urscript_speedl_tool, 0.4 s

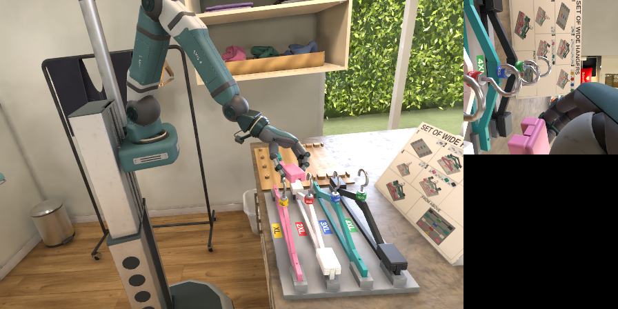R 134 334 631, 16 74 -65, 97 1 25, 38, tips 15 18 125, 21 71 125, 4 71 125. Base. Camera 603, -4 39 92, 99 10 0

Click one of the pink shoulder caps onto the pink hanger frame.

speedl(in_tool([-0.101, -0.073, 0.199, 0.26, 0.06, 0.27]), a=5)
rq_move(194)
set_thumb([0.000, 0.000, 0.000])
set_index([0.000, 0.000, 0.000])
set_middle([0.000, 0.000, 0.000])
set_base([0.000, 0.000, 0.000])
